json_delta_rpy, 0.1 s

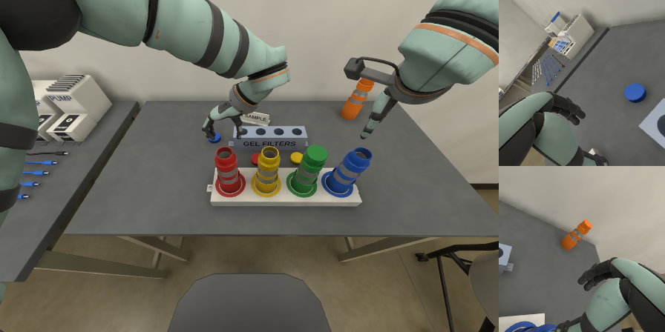R 449 -257 208, 0 0 -100, 76 -65 0, 58, tips 12 4 104, 18 74 105, 4 75 105. L 510 63 120, -1 1 -100, -6 -100 -1, 58, tips 13 -4 104, 18 -75 105, 3 -74 105. Base. Head 0 43. Camera 174 -3 440, 59 0 -81, 0 -100 0

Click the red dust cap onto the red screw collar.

{"right": {"rotation": {"roll": 0.1, "pitch": 0.1, "yaw": 0.2}}, "left": {"position": {"x": 1.4, "y": 0.0, "z": -4.1}, "rotation": {"roll": 0.0, "pitch": 0.1, "yaw": -1.6}}}
